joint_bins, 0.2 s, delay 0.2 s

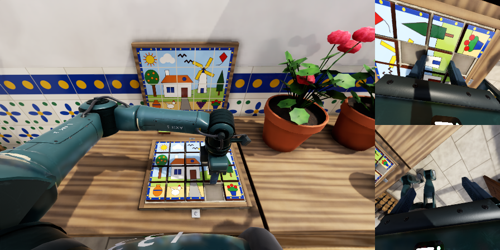R joints -9 118 32 128 -55 89 -132, 303 -286 1081, 0 0 -100, 0 -100 0, 110. L joints 70 27 -85 104 -108 91 9, 409 65 831, 0 1 -100, -92 -38 -1, 51. Torso joints 360. Base. Head 22 41. Camera 107 31 1296, 70 28 -66, 37 -93 0

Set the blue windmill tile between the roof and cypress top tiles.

128 128 128 128 128 128 128 255 129 128 128 128 129 129 128 142 128 128 128 128 128 128
